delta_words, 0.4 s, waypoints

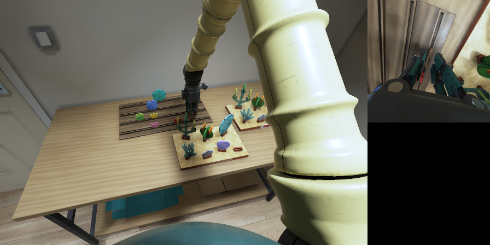R 40 621 699, 0 100 0, 26 0 -97, 22. Base. Camera 702, 0 71 70, 100 0 0

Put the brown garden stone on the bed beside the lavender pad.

R left 2 down 35 near 1 B500500500
